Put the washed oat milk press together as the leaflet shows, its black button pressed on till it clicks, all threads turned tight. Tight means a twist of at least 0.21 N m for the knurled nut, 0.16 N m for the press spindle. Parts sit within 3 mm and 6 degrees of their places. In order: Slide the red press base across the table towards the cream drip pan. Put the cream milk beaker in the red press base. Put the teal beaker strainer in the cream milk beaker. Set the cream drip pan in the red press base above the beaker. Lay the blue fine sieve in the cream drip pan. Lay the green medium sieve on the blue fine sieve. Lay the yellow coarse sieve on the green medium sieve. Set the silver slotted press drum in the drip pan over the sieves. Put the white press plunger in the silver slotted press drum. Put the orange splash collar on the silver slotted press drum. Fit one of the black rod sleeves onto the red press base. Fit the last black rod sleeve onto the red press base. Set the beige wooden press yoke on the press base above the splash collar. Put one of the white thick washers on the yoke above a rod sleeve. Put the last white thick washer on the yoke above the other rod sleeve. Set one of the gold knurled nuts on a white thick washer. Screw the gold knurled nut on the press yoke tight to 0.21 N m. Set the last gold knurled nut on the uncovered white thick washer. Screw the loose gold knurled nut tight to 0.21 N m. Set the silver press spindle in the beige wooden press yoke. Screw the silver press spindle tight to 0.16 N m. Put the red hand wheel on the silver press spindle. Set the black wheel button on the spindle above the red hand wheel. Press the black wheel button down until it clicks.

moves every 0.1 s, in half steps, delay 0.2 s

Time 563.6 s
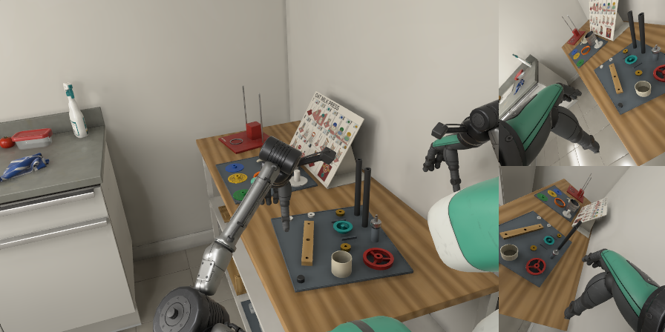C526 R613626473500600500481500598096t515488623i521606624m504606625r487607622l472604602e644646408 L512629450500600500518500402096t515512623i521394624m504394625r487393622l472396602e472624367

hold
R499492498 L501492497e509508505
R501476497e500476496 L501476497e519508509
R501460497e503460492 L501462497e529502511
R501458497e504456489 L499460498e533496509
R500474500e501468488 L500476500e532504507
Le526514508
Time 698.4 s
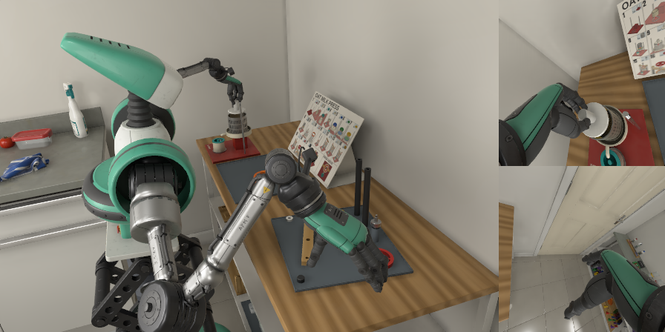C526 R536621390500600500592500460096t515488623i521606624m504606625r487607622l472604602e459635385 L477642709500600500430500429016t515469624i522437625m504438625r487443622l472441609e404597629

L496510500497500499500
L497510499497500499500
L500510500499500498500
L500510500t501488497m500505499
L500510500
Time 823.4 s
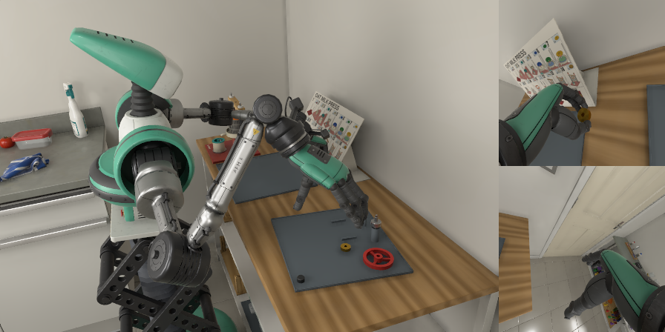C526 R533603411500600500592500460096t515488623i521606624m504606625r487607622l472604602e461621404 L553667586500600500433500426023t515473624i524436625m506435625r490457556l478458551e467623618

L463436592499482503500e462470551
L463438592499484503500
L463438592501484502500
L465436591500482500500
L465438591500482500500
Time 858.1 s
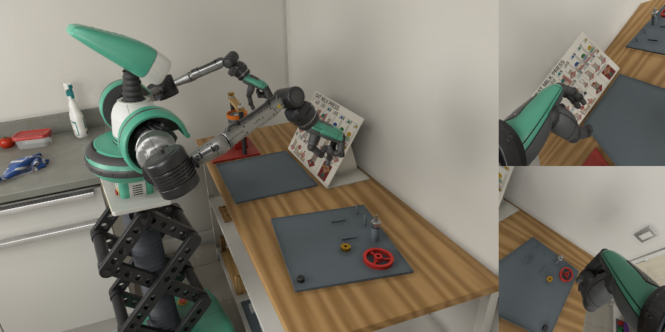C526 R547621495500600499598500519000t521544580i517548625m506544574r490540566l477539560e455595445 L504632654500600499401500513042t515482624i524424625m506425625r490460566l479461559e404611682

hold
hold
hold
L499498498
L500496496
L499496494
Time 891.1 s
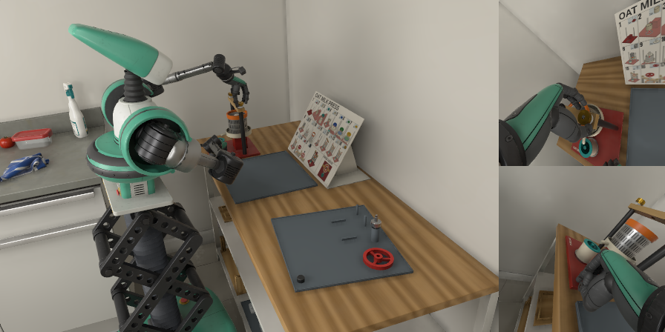C526 R449697677495593536510465593000t521544580i517550625m506544574r490540566l477539560e472649556 L484638689500600500444500417040t515481624i524426626m506427626r490460566l478461560e388609687

L512504550t499492500
L535506537t501489500
L550506517t503489500
L545504488t505491499
L530504464t506496500
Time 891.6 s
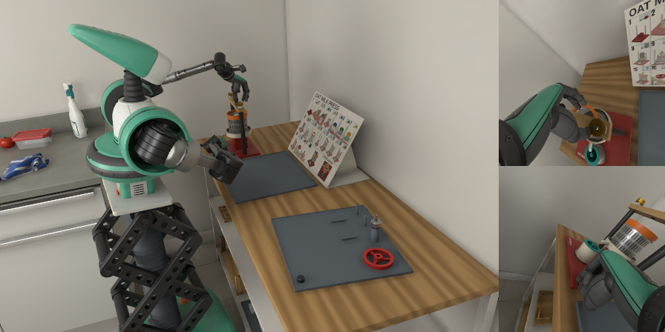C526 R449697677495593536510465593000t521544580i517550625m506544574r490540566l477539560e473649556 L485638698500600500444500417041t511483625i524426626m506427626r490460566l478461560e388610687

L501504460t505501500
L480504467t503504501
L466504487t500506500
L461504507t497508501
L463504526t495508500
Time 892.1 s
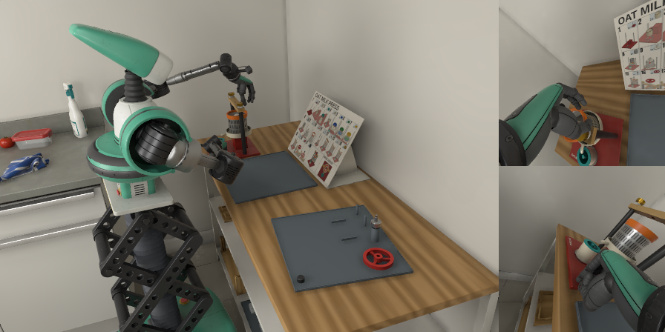C526 R449697677494593536510465593000t521544580i517550625m506544574r490540566l477539560e472649556 L490638690500600501444501417031t520472624i524426626m506427626r490460566l478461560e393610686

L467504537t491506500
L472504535t489500499
L481504520t491495499
Ri498512502 L503504488498500501500t498496500e504494500
L520504467t502497501e524496500
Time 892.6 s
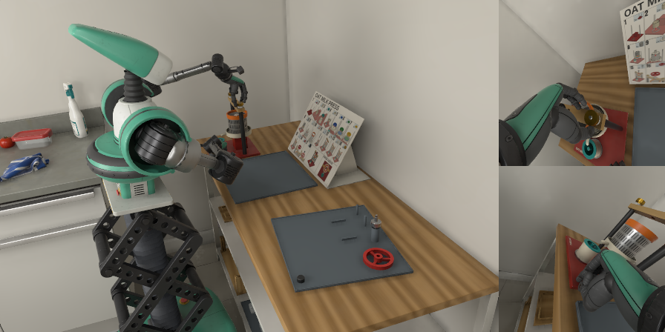C526 R449697677495593536510465593000t521544580i517551625m506544574r490540566l477539560e472649556 L481638693500600500444501417043t515484624i524426626m506427626r490460566l478461560e385610687

L520502471
L509504491t502499500
hold
hold
hold
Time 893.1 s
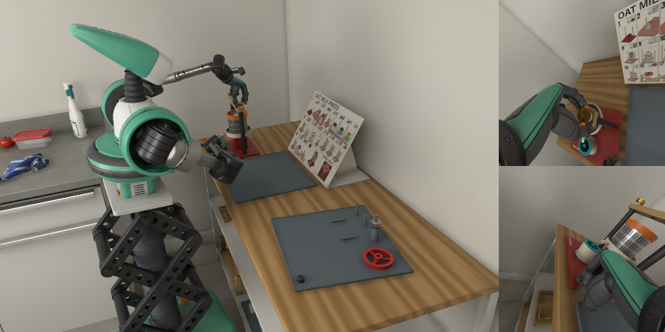C526 R449697677494593536510465593000t521544580i517550625m506544574r490540566l477539560e472649556 L483638688500600500444500417038t515480625i524426626m506427626r490460566l478461560e387609687

hold
L505504515
L508504523
L502504532
L492504539
L495504551
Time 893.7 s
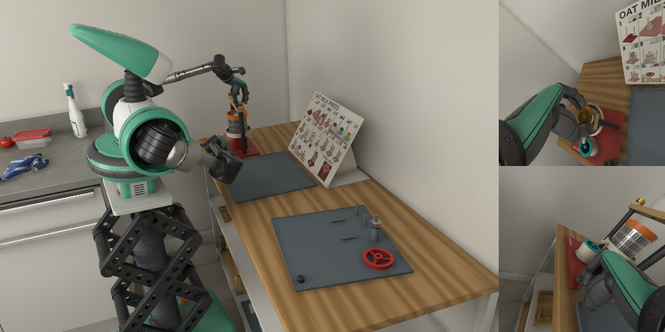C526 R449697677495593536510465593000t521544580i517550625m506544574r490540566l477539560e473649556 L484638689500600500444500417039t515480624i524426626m506427626r490460566l478461560e388609687

L505504555t499493500
L508504545t500490500
L497506523t501492500
Ri498512502 L481504491t501498500
L474502463t500501500
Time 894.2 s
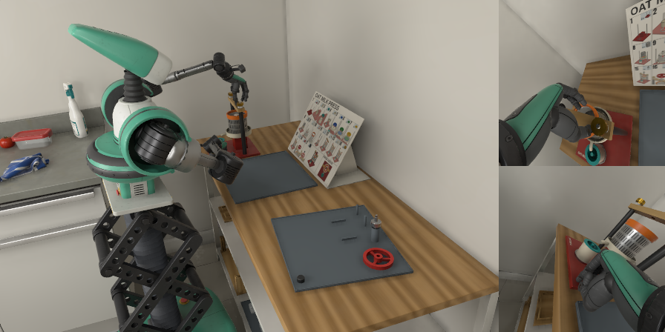C526 R449697677495593536510465593000t521544580i517550625m506544574r490540566l477539560e473649556 L483638699500600500444500417039t514480625i524426626m506427626r490460566l478461560e386609687

L494502450t500503500
L519504451
L524506471
hold
hold
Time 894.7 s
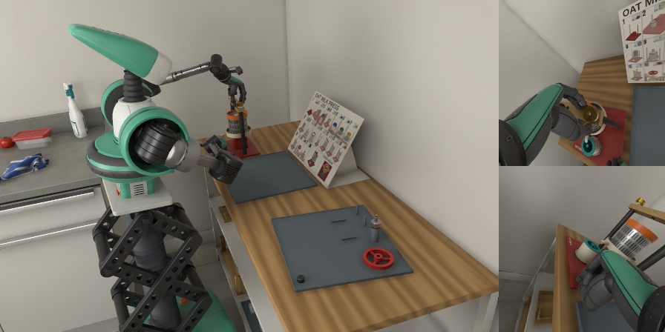C526 R449697677495593536510465593000t521544580i517550625m506544574r490540566l477539560e472649556 L481638689500600500444500417038t515479625i524426626m506427626r490460566l478461560e386610687

L499502507
hold
hold
L500504504t500496500i500504500m500504500
L498506505t500491500i500510500m500509500
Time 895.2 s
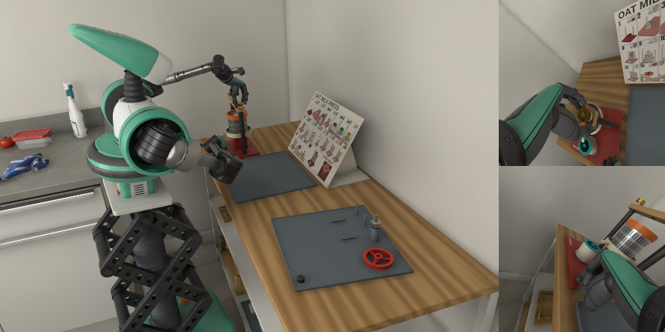C526 R449697677495593536510465593000t521544580i517550625m506544574r490540566l477539560e473649556 L483638688500600500444500417038t515480625i524426626m506427626r490460566l478461560e387610687

L498506505t500496500i500505500m500504500
Lt501489498i499506499m500505498r500500499l500500499
Lt502480494i498510497m500509496r500500497l501500497
Lt502476492i498512496m500511495
Lt502479493i499512496r500500497
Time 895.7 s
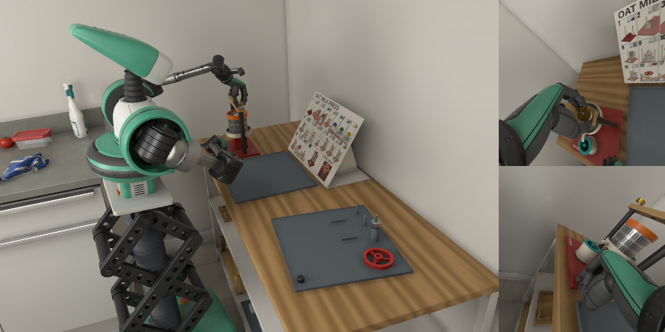C526 R449697677494593536510465593000t521544580i517550625m506544574r490540566l477539560e473649556 L482638688500600500444500417024t515472624i524433626m506433625r490460565l478461559e387610687

Lt502478492i498513496m500511496r500500497l501500498
Lt502479493l501500498
Lr500500497l500500498
Lr500500497l500500498
hold
Lr500499498l500499498
L500500504
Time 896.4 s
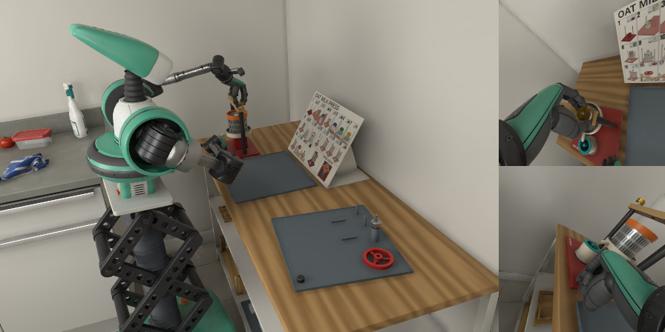C526 R449697677494593536510465593000t521544580i517550625m506544574r490540566l477539560e473649556 L482638688500600500444500417021t515471624i524434625m506435624r491460559l479461554e387610687

hold
Lr499499499l500499499
hold
Lr499499499l500499499
L501502506500512500500t502477492i498513496r500499499l500499499
L501502506500534500500t502478492
L499500507500552500500r500499499
L499500507499560498500
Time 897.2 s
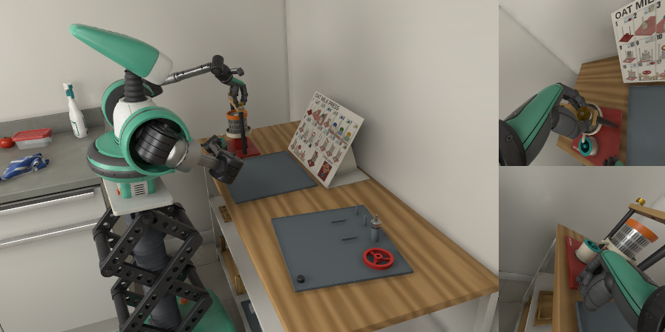C526 R449697677494593536510465593000t521544580i517550625m506544574r490540566l477539560e473649556 L482638688500600500440500420021t515470624i523434625m506435625r490458556l478458551e386610687

L501500506499556498500t501477492
L501500506499546498500t500474490i498515495m499512495
L501500506500538500500t499479492i499513496m500509496
L501500506498536501500t499475491i499515496m500511496
L500500504497538499500t499472489i498516495m500512495
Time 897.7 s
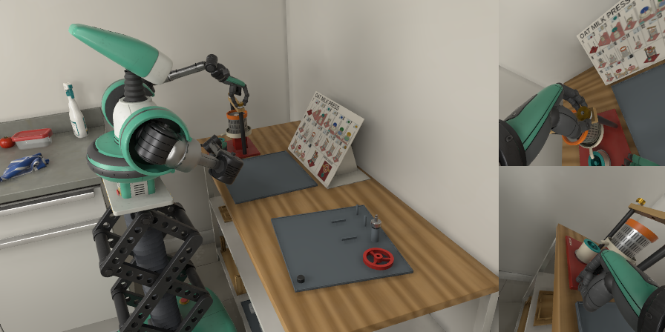C526 R449697677494593536510465593000t521544580i517550625m506544574r490540566l477539560e473649556 L482638688500600500411500455021t517470624i523433625m505436624r490457556l478458551e378609687

Ri498513502 L502500504499538498500t500470487i497518494m500514494e491490500
L502500504500538500500
L501500506500538500500t499470487
L502500504497532499500
L500500504499522498500
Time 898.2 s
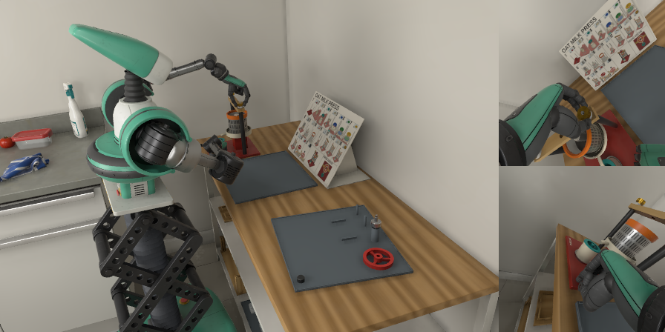C526 R449697677494593536510465593000t521544580i517550625m506544574r490540566l477539560e473650556 L482638688500600500401500486020t517470624i524434625m505435625r490457556l478458551e375608687

L500500504500516500500
L502500504500514500500
L502500504498514501500
L502500504498512501500
L502500504500512500500t497470487
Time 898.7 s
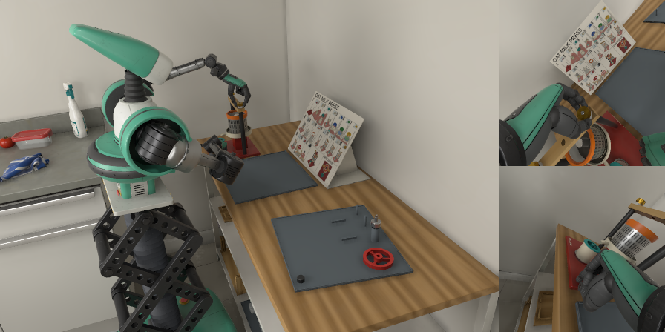C526 R449697677494593536510465593000t521544580i517550625m506544574r490540566l477539560e473650556 L482638688500600500400500504020t518470624i524434625m506436625r490457556l478458551e376609687

L501500502500514500500
L499500503500514500500
L502500504498514501500
L502500504498514501500
L499500503498514501500t495470487
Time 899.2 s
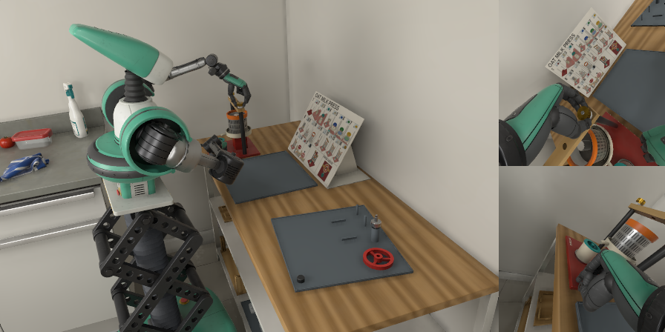C526 R449697677494593536510465593000t521544580i517550625m506544574r490540566l477539560e473650556 L482638688500600500401500514020t518470624i524433625m505436625r490457556l478458551e377609687

L499500503500518500500
L499500503500528500500
L500500504500536500500
L500500504498540501500
L499500503498540501500
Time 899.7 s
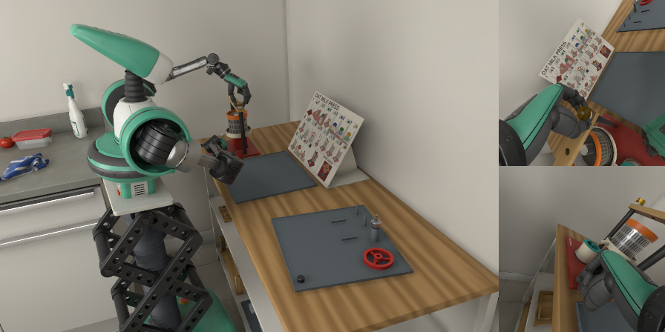C526 R449697677494593536510465593000t521544580i517550625m506544574r490540566l477539560e473650556 L482638688500600500405500531020t517470624i523434625m505436625r490457556l478458551e379609687

L501500502500538500500
L500502504500496500500t494470487
hold
hold
hold
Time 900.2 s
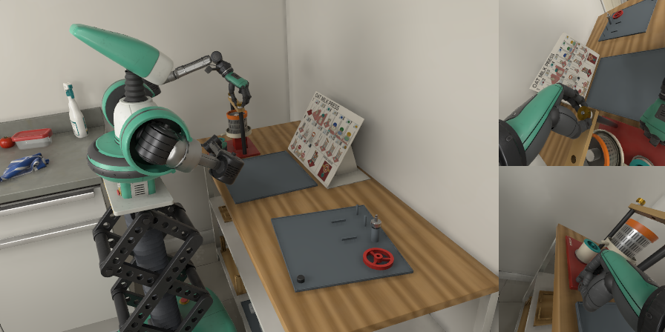C526 R449697677494593536510465593000t521544580i517550625m506544574r490540566l477539560e473650556 L482638688500600500411500545020t517470624i524434625m505436625r490457556l478458551e384611687

hold
R505506497 Lt496476491i499514496m500511496
R514484487494504501500 Lt497491498i500505499m500504499
R532458463493510499500 Lt500501500i499500500m500499500
R544440433493516499500i500498500 L499498503t500501500i499499500
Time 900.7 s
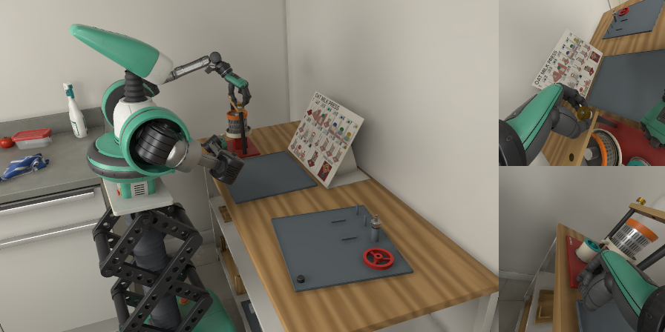C526 R450697676495594534510466594000t521544580i516555627m506544574r490540566l477539560e473650556 L482638689500600500410500544020t517470624i524433626m505435625r490457556l478458551e382611687

R554440416493520499500i501492498e557490432 L500484500t499502500i499499500m500498500
R556442412493520499500i501491498 L505466496500496500500t499502500i500499500m500498500
R557444414491520500500i501493498 L526458475500484500500t499506500i500496500m500495500r500500501l500500501
R556446412491520500500 L549464453500474500500t499512500i500490500m501490500r500500503l501502503
R556448412492520502500 L563486440500470500500t499510500i500493499r500501504l501503504
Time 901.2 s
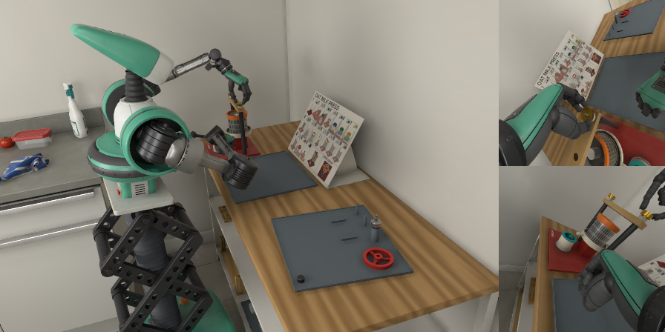C526 R462683658500596530524471593000t521544580i517551625m506544574r490540566l477539560e485648543 L483634688500600500409500542027t517473624i524431626m505433625r490457556l478458551e383610687

R558448411491520500500e536474435 L563506440500472500500r500502507l500501504
R559446413491520500500e534468436 L547514454500480500500r500501504l500501502
R559446413491520500500e529468434 L530512471500490500500r500499504l500500502
R556448412492520502500e523470434 L514506487r500500502
R556448412490520502500e520468434 Lr500500502l500500503
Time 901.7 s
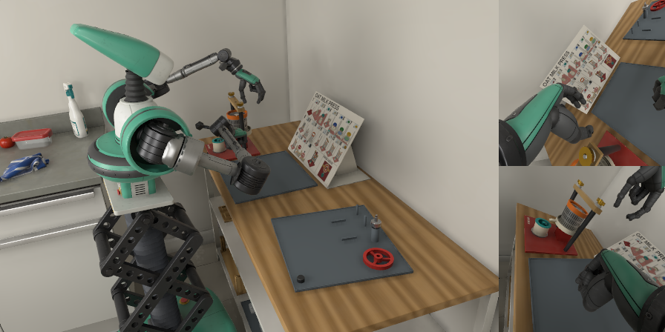C526 R477669636505597523541477588000t521544580i517546624m506544574r490540566l477539560e494643525 L497632675500600500402500522046t515483624i524423625m506423625r490459563l478460556e393610687

R559448413490520502500e516466433 L499500498500500500500l500500502
R559446413492522502500e513462432 Lr500501501
R558448411492522502500 Lr500501501l501500501
R560448411493520503500
R560448411493520503500 Lr500500501
